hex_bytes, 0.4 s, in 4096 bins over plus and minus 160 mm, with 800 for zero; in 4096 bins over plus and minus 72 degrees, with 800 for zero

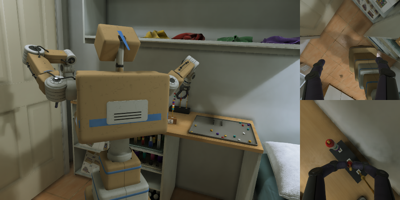R 280 410 1669, -18 92 35, 89 0 45, 9, tips 0 -14 129, 0 12 130. L -494 385 1252, 0 100 0, 91 0 41, 126, tips 0 75 146, 0 -74 147. Base. Camera 521, 1 25 97, 100 -5 0

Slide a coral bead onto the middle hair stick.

7F87F27FA800800800EFA8007C181D80086A833800800800800800800000800800800800800800800800800
